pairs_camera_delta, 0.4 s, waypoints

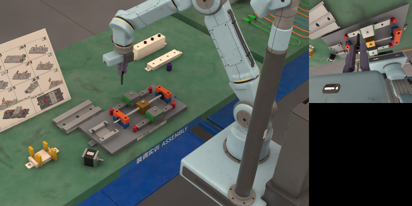R -115 -121 1800, -5 77 63, 79 -35 50, 11. Base. Camera 1217, 4 -77 -63

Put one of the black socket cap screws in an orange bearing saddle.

position x=-16 y=+78 z=-62 rotation rx=+1.5 ry=-21.8 rz=-18.0 grip=-11 | base forward=+0 left=+0 turn_left=+0.0
